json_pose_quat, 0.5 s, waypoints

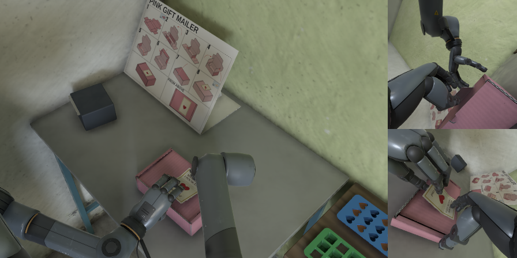R 579 -80 85, 12 -3 -99, 11 99 -2, 83, tips 17 -3 124, 28 96 125, 6 97 125, -17 96 121. L 491 -44 103, 80 29 -52, -56 6 -83, 19, tips 18 -27 124, 25 -62 124, 6 -63 124, -14 -63 120. Base. Camera 138 -507 1024, 44 49 -75, 74 -68 0
{"right": {"position": [0.579, -0.080, 0.085], "rotation": [0.060, 0.053, 0.997, -0.013], "gripper": 0.083, "thumb": [0.017, -0.003, 0.124], "index": [0.028, 0.096, 0.125], "middle": [0.006, 0.097, 0.125], "ring": [-0.017, 0.096, 0.121]}, "left": {"position": [0.491, -0.044, 0.103], "rotation": [0.432, -0.646, 0.586, -0.230], "gripper": 0.019, "thumb": [0.018, -0.027, 0.124], "index": [0.025, -0.062, 0.124], "middle": [0.006, -0.063, 0.124], "ring": [-0.014, -0.063, 0.120]}, "base": [0.000, 0.000, 0.000]}

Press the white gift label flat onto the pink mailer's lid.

{"right": {"position": [0.579, -0.081, 0.074], "rotation": [0.058, 0.055, 0.996, -0.031], "gripper": 0.084, "index": [0.028, 0.098, 0.125]}, "left": {"position": [0.484, -0.044, 0.103], "rotation": [0.431, -0.647, 0.586, -0.229], "gripper": 0.016, "thumb": [0.015, -0.031, 0.123], "index": [0.025, -0.063, 0.124]}, "base": [0.000, 0.000, 0.001]}
